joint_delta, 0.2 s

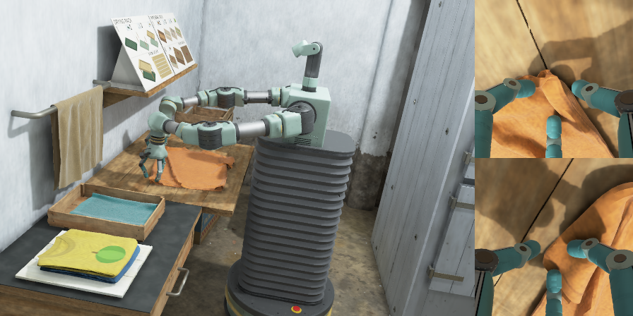R joints 85 -3 -106 29 -105 78 7, 703 -37 828, 20 5 -98, -98 -6 -20, 34, tips 0 -25 146, 22 12 147, -21 13 147. L joints 78 31 -84 67 -133 101 14, 619 239 826, 4 0 -100, 99 16 4, 46, tips 0 31 147, 27 -16 147, -27 -15 146. Torso joints 329. Base. Camera 106 1920 1593, 9 -93 -35, -98 -14 11

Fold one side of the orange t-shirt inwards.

R490496500490500492498499t500500501i500500500m500500500 L491494501492498490503500t500500500i500500500m500499501 B500500500
